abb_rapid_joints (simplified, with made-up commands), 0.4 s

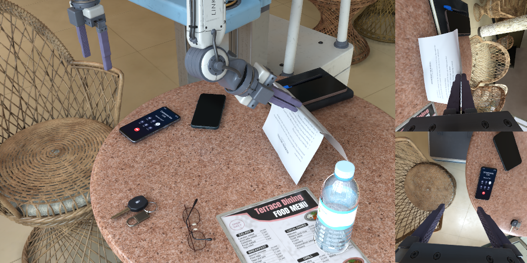R joints -42 31 104 0 45 42, 600 107 175, 0 0 -100, 0 100 0, 80. L joints 43 45 115 -55 62 69, 386 529 134, -73 31 -61, -56 24 79, 2. Torso joints 658. Camera 1101 1035 733, -52 -60 -61, -73 68 -4
T_ROB_R: MoveAbsJ [-42.4,31.5,103.6,0.0,44.9,42.4], v10, fine, tool0;
T_ROB_R: g_MoveTo 80.0;
T_ROB_L: MoveAbsJ [43.4,45.1,115.0,-55.4,62.3,69.4], v10, fine, tool0;
T_ROB_L: g_MoveTo 1.7;
Set_torso [657.6];

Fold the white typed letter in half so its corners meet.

T_ROB_L: MoveAbsJ [39.0,54.3,109.1,-58.4,79.2,75.2], v100, fine, tool0;
T_ROB_L: g_MoveTo 3.8;
